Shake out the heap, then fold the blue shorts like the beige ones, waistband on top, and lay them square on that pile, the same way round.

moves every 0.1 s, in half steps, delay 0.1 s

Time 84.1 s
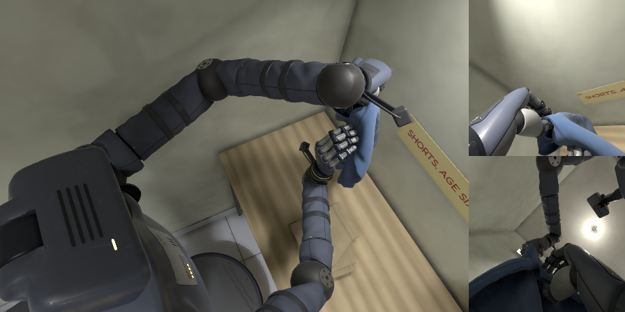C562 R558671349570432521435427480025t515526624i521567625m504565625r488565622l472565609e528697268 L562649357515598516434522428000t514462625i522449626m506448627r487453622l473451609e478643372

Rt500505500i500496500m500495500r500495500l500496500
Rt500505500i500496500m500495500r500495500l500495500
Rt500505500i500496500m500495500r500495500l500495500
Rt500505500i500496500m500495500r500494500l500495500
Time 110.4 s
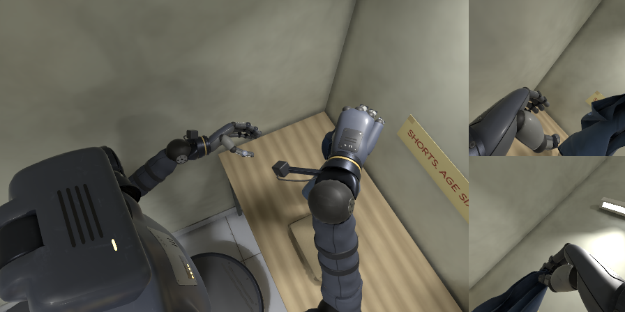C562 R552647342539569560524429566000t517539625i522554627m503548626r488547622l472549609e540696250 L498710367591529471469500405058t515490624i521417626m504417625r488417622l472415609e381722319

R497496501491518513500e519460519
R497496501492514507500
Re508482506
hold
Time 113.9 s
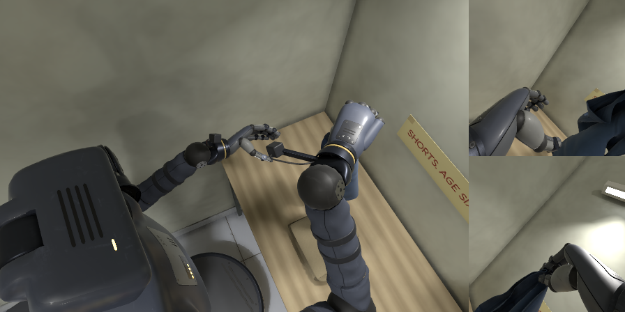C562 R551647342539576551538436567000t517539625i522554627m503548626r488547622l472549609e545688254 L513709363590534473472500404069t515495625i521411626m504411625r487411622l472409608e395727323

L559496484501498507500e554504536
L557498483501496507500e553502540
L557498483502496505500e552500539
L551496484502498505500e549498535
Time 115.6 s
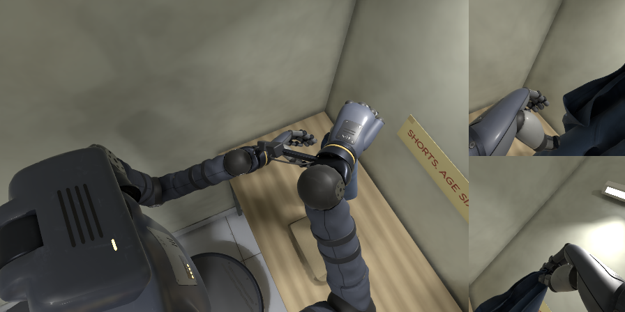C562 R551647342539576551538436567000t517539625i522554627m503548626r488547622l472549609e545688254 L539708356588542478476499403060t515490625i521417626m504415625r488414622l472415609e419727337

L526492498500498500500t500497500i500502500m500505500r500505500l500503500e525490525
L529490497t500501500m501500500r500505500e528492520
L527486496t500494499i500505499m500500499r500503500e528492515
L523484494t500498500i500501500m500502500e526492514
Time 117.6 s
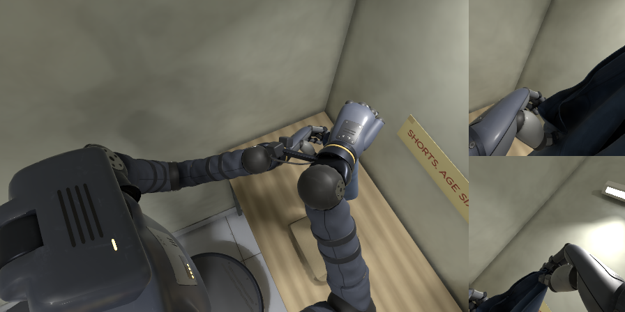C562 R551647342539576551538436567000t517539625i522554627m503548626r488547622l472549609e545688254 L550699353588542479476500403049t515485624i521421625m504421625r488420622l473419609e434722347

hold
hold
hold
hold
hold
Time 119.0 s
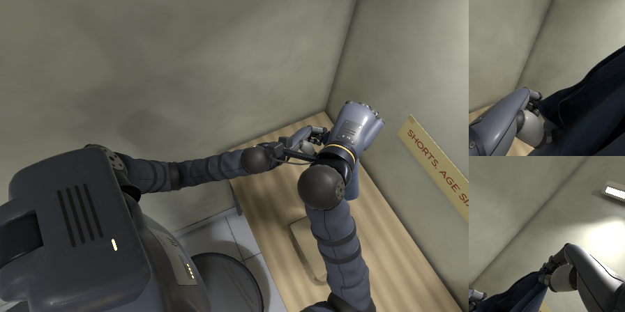C562 R551647342539576551538436567000t517539625i522554627m503548626r488547622l472549609e545688254 L550698353588542479476500403039t515480624i521427625m504426625r488426622l472423609e434722347

L499496497t500496500i500505500m500505500r500505500l500505500
Lt500496500i500505500m500505500r500505500l500505500
Lt500496500i500505500m500505500r500505500l500505500
Lt500496500i500505500m500505500r500505500l500505500
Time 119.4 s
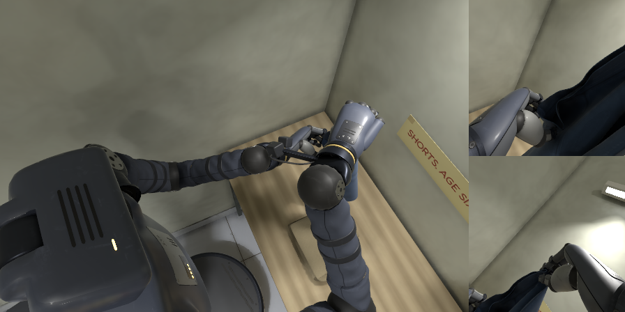C562 R551647342539576551538436567000t517539625i522554627m503548626r488547622l472549609e545688254 L550698353588542479476500403028t515476624i521433625m504433625r488432622l472429609e434722347

Lt500495500i500505500m500505500r500505500l500505500
Lt500495500i500505500m500505500r500505500l500505500
Lt500495500i500505500m500505500r500505500l500506500
Lt500495500i500505500m500505500r500505500l500506500
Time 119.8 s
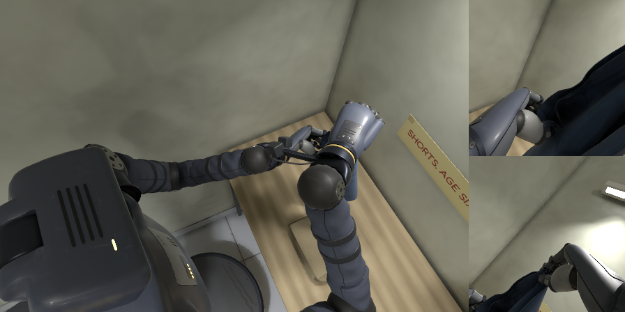C562 R551647342539576551538436567000t517539625i522554627m503548626r488547622l472549609e545688254 L550698353588542479476500403017t515471624i521439626m504439625r488438622l472435609e434722347

Lt500495500i500506500m500506500r500505500l500506500
Lt500495500i500506500m500506500r500505500l500506500
Lt500495500i500506500m500506500r500505500l500506500
Lt500495500i500506500m500506500r500505500l501506500
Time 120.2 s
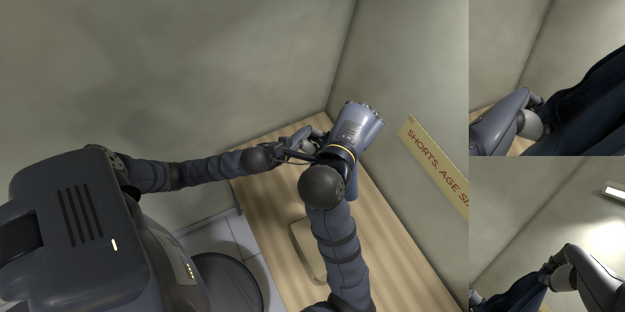C562 R551647342539576551538436567000t517539625i522554627m503548626r488547622l472549609e545688254 L550698353588542479476500403005t515466625i521445626m504445626r488444622l472442609e434722347

Lt500494500i500506499m500506500r500506500l501506500
Lt500493499i500506498m500505499r500506500l501505500
Lt500493499i500503499m500502499
Lt501482494i499510496m501506497
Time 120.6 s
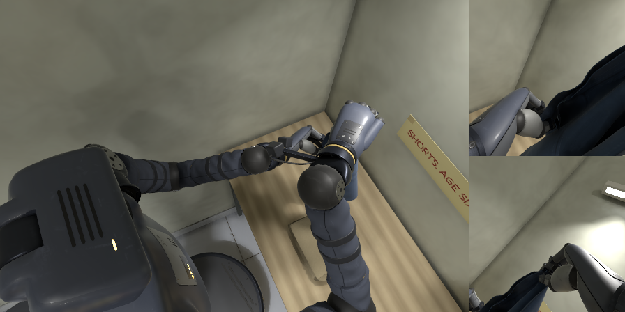C562 R551647342539576551538436567000t517539625i522554627m503548626r488547622l472549609e545688254 L550698353588542479476500403000t515464626i521449626m503450627r487451622l473450610e434722347

Lt503470487i498517493m501510495
Lt505461480i497523489m502513493
Lt505462480
hold
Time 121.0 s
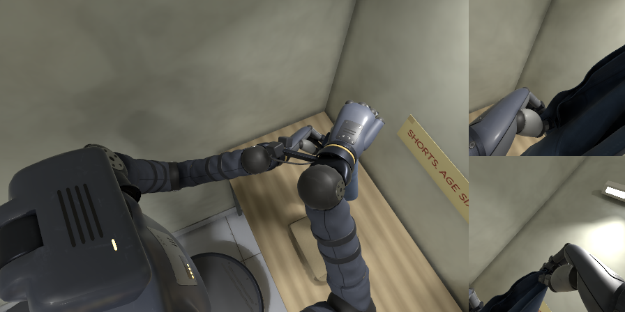C562 R551647342539576551538436567000t517539625i522554627m503548626r488547622l472549609e545688254 L550698353588542479476500403000t514462625i519449626m502451626r488453622l473451610e434722347

hold
hold
hold
hold
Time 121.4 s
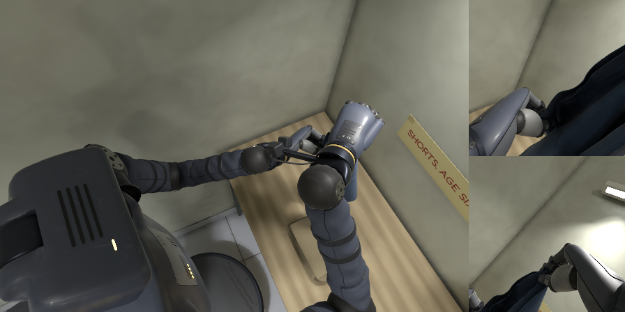C562 R551647342539576551538436567000t517539625i522554627m503548626r488547622l472549609e545688254 L550698353588542479476500403000t515462625i521449626m502452626r488453622l473451610e434722347

hold
hold
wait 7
L500496500502502501500
L502490496503504504500
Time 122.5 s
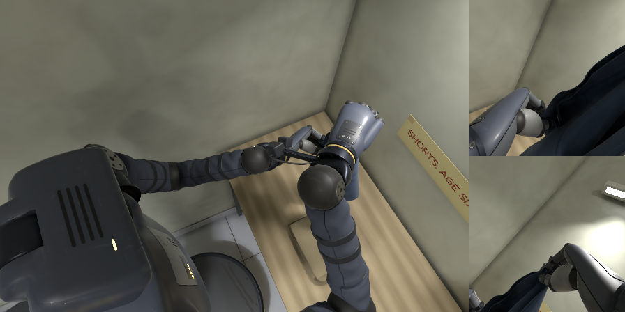C562 R551647342539576551538436567000t517539625i522554627m503548626r488547622l472549609e545688254 L550698353588542479476500403000t515462625i521449626m502452626r488453622l473451610e434722347

L506482494506508506500e513484530
L511474492512514507500e517472548
L511468492519518510500e522460561
L511464492524522515500e526448571
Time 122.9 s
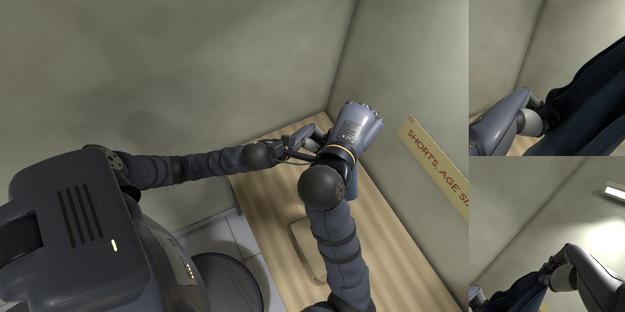C562 R551647342539576551538436567000t517539625i522554627m503548626r488547622l472549609e545688254 L551694352585546476470504405000t515462625i521449626m502452626r488453622l473451610e437719353

L509460496530526516500e523436580
L506462501536528517500e517424586
L500464509545528517500e508412591
L494466520552528517500e497402589
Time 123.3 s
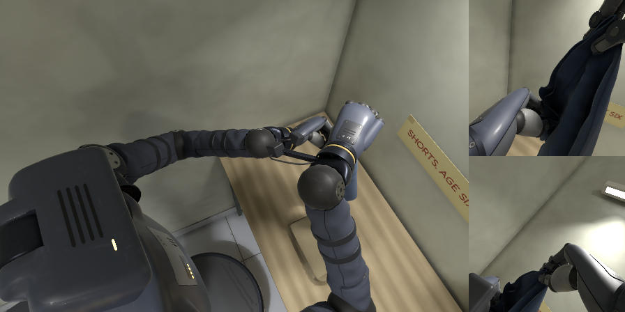C562 R551647342539576551538436567000t517539625i522554627m503548626r488547622l472549609e545688254 L553687351574561473453520414000t515462625i521449626m502452626r488453622l473451610e441706369

L488468535557526517500e485396583
L499502506498500499500
hold
hold
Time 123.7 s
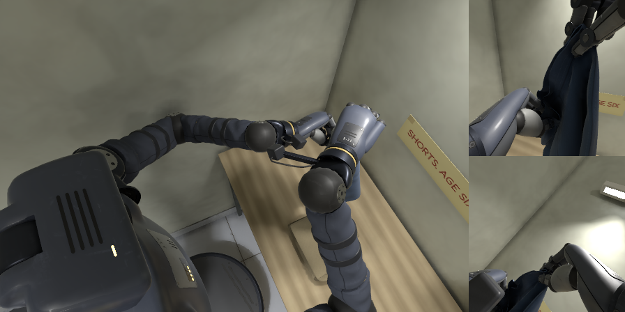C562 R551647341539576552538436566000t517539625i522554627m503548626r488547622l472549609e545688254 L553685351569568477445529422000t515462625i521449626m502453626r488453622l473451610e442698376

hold
hold
R500504500503500504500e503502490
R504510497505502507500e506504480
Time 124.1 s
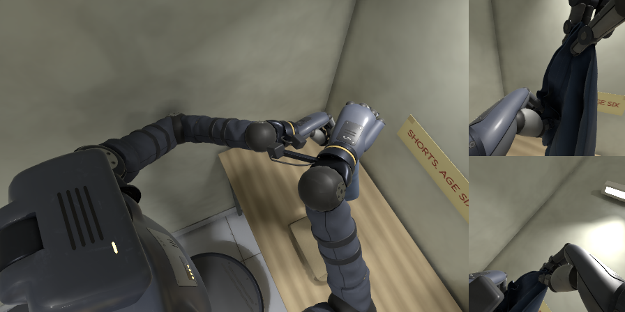C562 R551647342539576552538436567000t517539625i522554627m503548626r488547622l472549609e545688254 L553685351569568476445529422000t515462625i521449626m502453626r488453622l473451610e442699376

R508518493509502514500e507508470
R510522490510502519500e501520469
R513528484513504523500e489534469
R513532484515504524500
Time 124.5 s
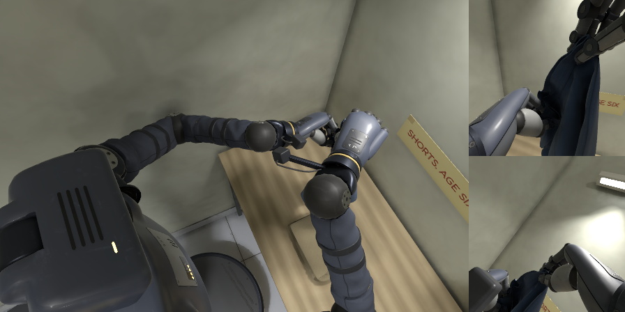C562 R553650340533576556545436562000t517539625i522554627m503548626r488547622l472549609e545690249 L553685351569568476445529422000t515462625i521449626m502453626r488453622l473451610e442699376

R513534484515504526500
R514534487517504527500
R512536490517504527500
R509538491515506526500
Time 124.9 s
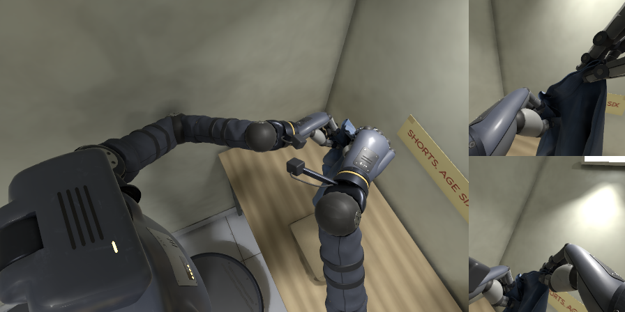C562 R556657336520574564559439553000t517539625i522554627m503548626r488547622l472549609e541699243 L553685351569568476445529422000t515462625i521449626m502453626r488453622l473451610e442698376

R508538493515506526500
R508536493516504525500
R510538494516504525500
R507538495516504525500
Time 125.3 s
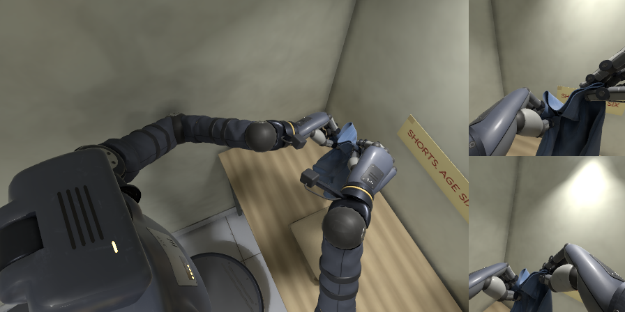C562 R558665334508569572572446544000t516539625i522554627m503548626r488547622l472549609e533708238 L553685351569568476445529422000t515462625i521449626m502453626r488453622l473451610e442698376

R505536498515504524500
R504532500512504520500
R502524501509502516500
R502516501508502511500
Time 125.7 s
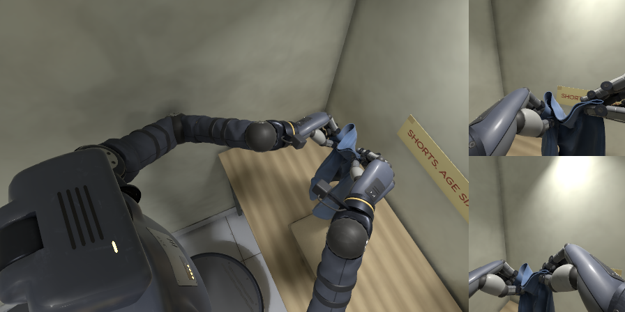C562 R559672333499561579581455536000t516540625i522554627m503548626r488547622l472549609e525715235 L553685351569568476445529422000t515462625i521449626m502453626r488453622l473451610e442698376

R501508503
hold
hold
hold
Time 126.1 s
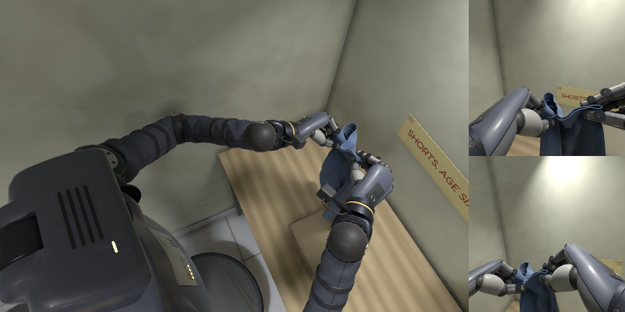C562 R559674333497558581584457534000t516540625i522554627m503548626r488547622l472549609e523717234 L553685351569568476445529422000t515462625i521449626m502453626r488453622l473451610e442698376

hold
hold
R495500504
R494500506
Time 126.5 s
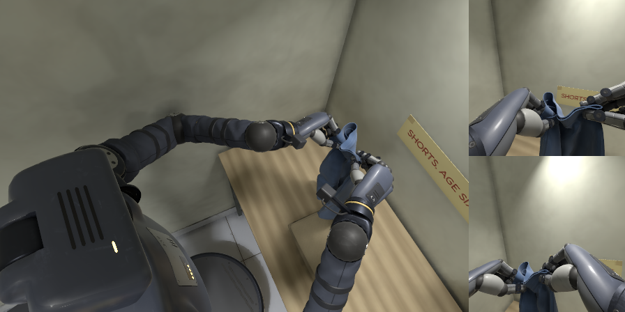C562 R559674333497558581584457534000t516540625i522554627m503548626r488547622l472549609e523717234 L553685351569568476445529422000t515462625i521449626m502453626r488453622l473451610e442698376

hold
hold
hold
hold
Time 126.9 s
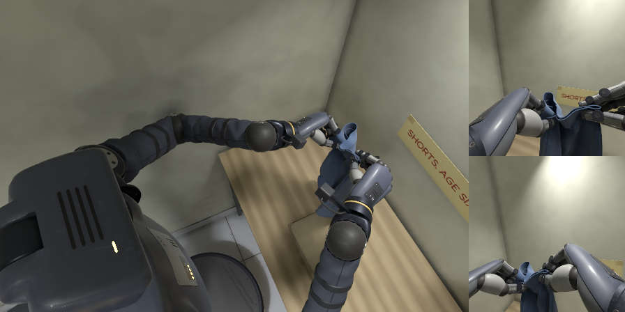C562 R559674334497558581584457534000t516540625i522554627m503548626r488547622l472549609e522717234 L553685351569568476445529422000t515462625i521449626m502453626r488453622l473451610e442698376

hold
hold
hold
hold
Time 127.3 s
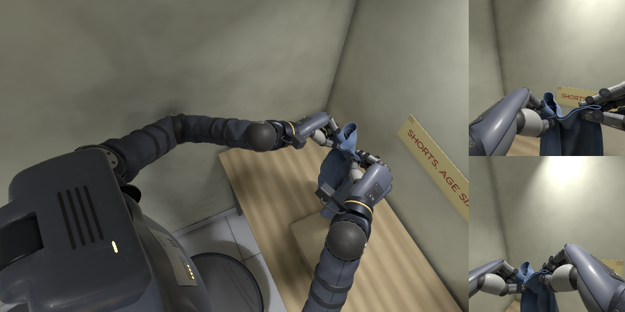C562 R559674334497558581584457534000t516540625i522554627m503548626r488547622l472549609e522717234 L553685351569568476445529422000t515462625i521449626m502453626r488453622l473451610e442698376

hold
hold
hold
hold
